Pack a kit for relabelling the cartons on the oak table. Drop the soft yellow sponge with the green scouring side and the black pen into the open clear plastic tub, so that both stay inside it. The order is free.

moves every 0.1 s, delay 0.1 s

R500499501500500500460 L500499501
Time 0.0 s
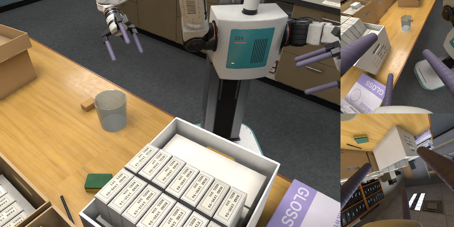C541 R456640497537554424572535560116e512564508 L596625437413548514511491599116e712626497

R498501498500499501460
R496505492499498503460
R490512482499496506460
R484518471499494509460e491517472
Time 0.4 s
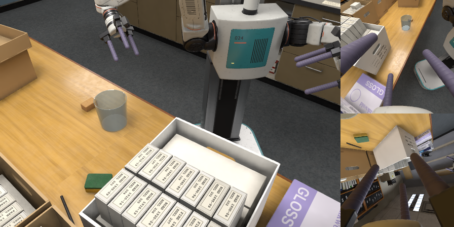C541 R454643493537555425568539562069e510566504 L596625437413548514511491599116e712626497

R480522464498493511462e489522467
R478525460498492512500e489524467
R478525459498492513500e491525468
R478525459498492513500e492527469
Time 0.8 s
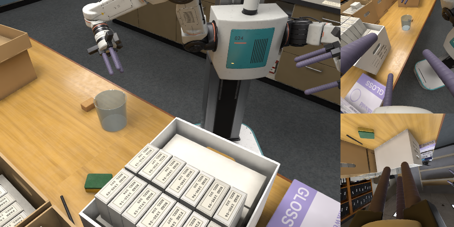C541 R444654475537560429552550569031e504576490 L595625436413548514511491599116e712626497

R478525460498492513500e493529471
R477525459497493513500e493530472
R477524459497493512500e493530474
R477525459498493512500e493531476
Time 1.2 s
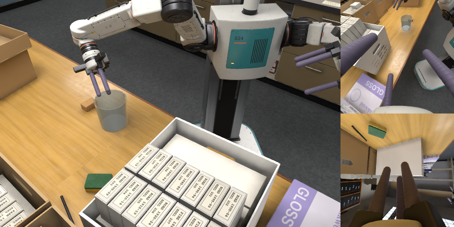C541 R433666457535565432532560573031e500589479 L595625436413548514511491599116e712626497

R477525459498493512500e494532477
R477524459498494512500e493533479
R477524458498494511500e493534481
R478524458498494510500e490529487
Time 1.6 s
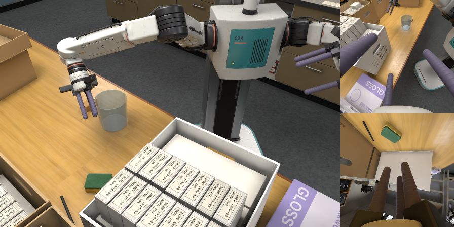C541 R423678438531569435513565575031e495603470 L595625436413548514511491599116e712626497

R478524458498494510500e488526491
R477524459498495510500e488530490 L501499502
R477524459498495510500e486529493
R479525459498495510500e483527496
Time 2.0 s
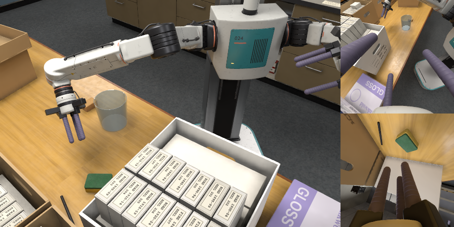C541 R412689419528572436497567574031e488615468 L595625436413548514511491599116e712626497

R480527460498495509500e483533496
R481529461498496509500e484541494
R483533463498497508500
R487536465498497507500
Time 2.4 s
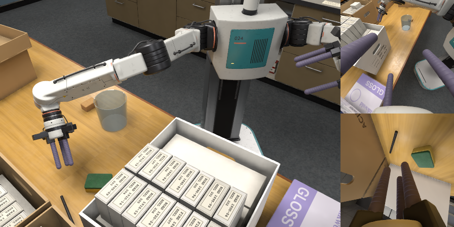C541 R404703402524574437483567572031e480630467 L595625436413548514511491599116e712626497

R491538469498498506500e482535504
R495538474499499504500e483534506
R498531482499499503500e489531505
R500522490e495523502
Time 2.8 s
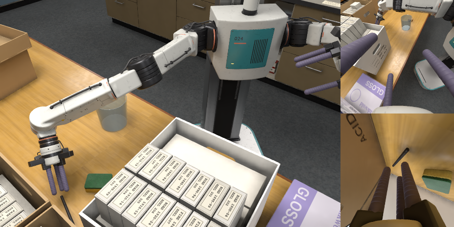C541 R401720390523575437476567571031e472645469 L595625436413548514511491599116e713627497

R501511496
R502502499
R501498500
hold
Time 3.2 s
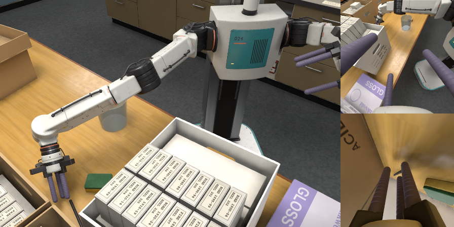C541 R401723389522574437476567570031e472648470 L595625436413548514511491599116e712627497

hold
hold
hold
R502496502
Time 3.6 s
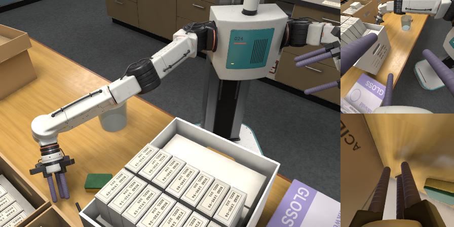C541 R400724389522574437476567571031e472648470 L595625436413548514511491599116e712627497

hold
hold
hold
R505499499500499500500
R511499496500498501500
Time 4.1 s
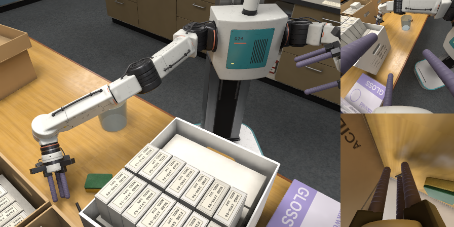C541 R401723389522574437476567570031e472647469 L595625436413548514511491599116e712627497

R520498491501495501500
R527498487502493501500
R530498486502492501500e511504493
R529498487501493500500e511504494
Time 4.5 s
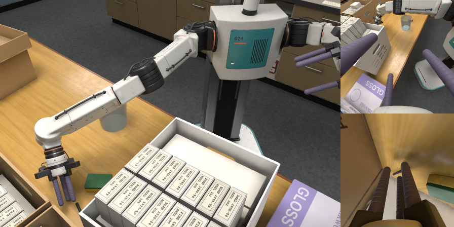C541 R410723384526576440469565569031e477647466 L595625436413548514511491599116e712627497

R522499491501495500500e507504496
R514499495501496500500
R507498498
hold
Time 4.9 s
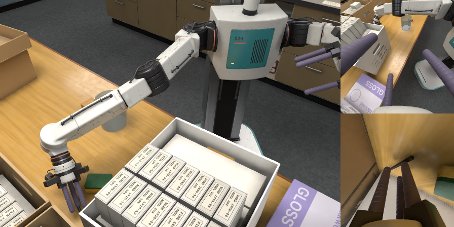C541 R418723380530577444464564568031e480647465 L595625436413548515511491599116e712627497

hold
hold
hold
R501500502
R500502502500501501500
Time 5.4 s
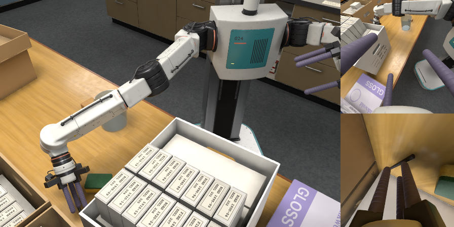C541 R418723380531577444464564568031e479647465 L595625436413548514511491599116e712627497

R500503502
R501503502499501500500
R500503502
R500503501
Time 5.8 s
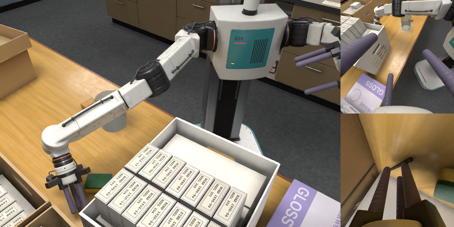C541 R418726380530576443465564568031e480648465 L595625436413548514511491599116e712627497

R500503502
R501503502
R501503501
R501503501
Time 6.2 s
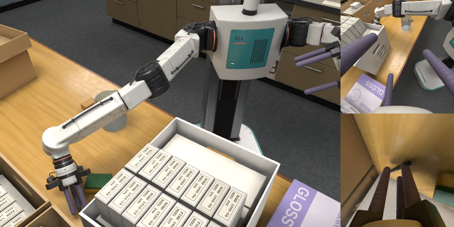C541 R418728380529576443465564568031e479649465 L595625436413548514511491599116e712627497

R501503501
R501505501
R501499501
hold
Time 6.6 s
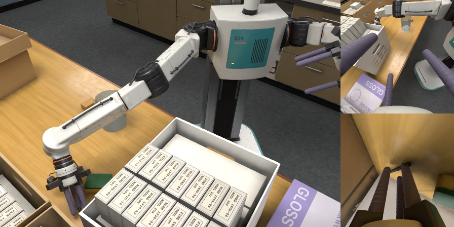C541 R418728380530576443465565568031e479650465 L596625437413548514511491599116e712627497

hold
hold
hold
hold
R502501501500500500469
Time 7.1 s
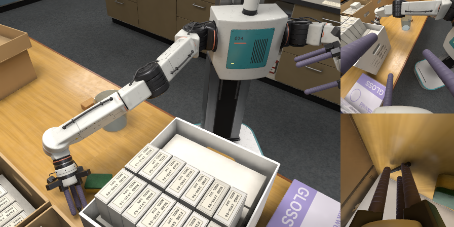C541 R418728380529576443465564568030e479649465 L595625437413548514511491599116e712627497

R502503501
hold
R501500500
hold
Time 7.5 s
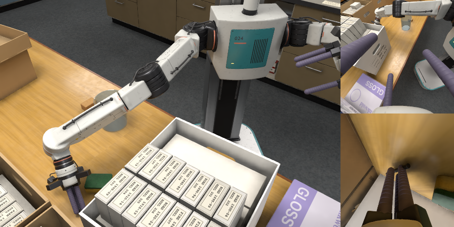C541 R418729380529577443465564568012e479650465 L595625437413548514511491599116e712627497

hold
hold
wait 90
R501494505500499502500
R501487510499499505500
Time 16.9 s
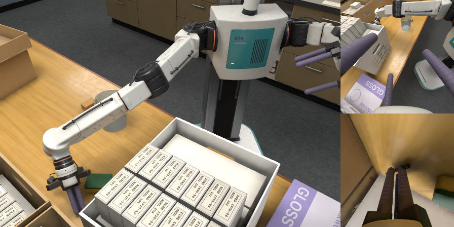C541 R418728381529577443464564568012e480649465 L595625436413548514511491599116e712627497

R502478515499498508500
R502471521499497511500e532476488
R502467527499496513500e536475489
R502466532499495514500e538474492
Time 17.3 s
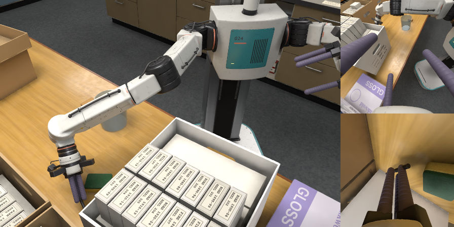C541 R418717389519579442452559565012e494637459 L595625436413548515512491599116e712627497

R502466537500495514500e536477494
R502466541501495515500e535482495
R502467543502494515500e536486497
R503468545504494515500e533490498
